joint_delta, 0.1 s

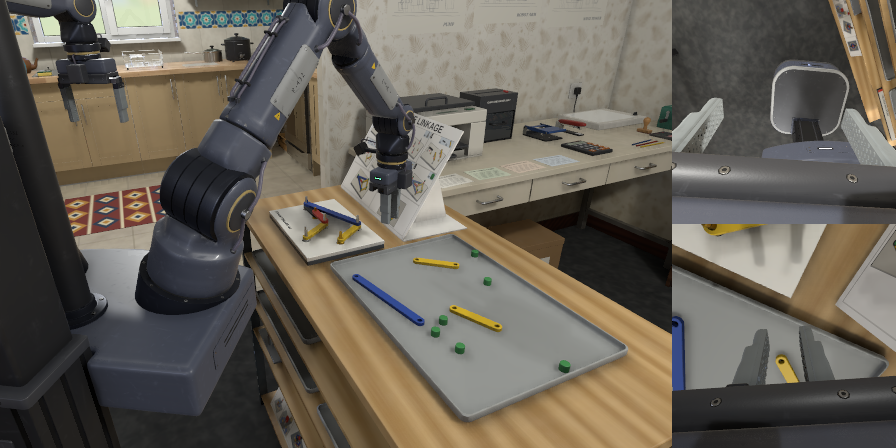R joints 16 33 -23 91 -6 47 -92, 436 -460 98, 0 0 -100, 88 -47 0, 27. L joints -16 9 0 97 -19 80 21, 402 192 327, 0 0 -100, 0 -100 0, 110. Torso joints 558. Base. Camera -544 -484 536, 89 14 -42, 14 -99 -2

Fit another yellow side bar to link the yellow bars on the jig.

R589490529480494507358500 B500500500
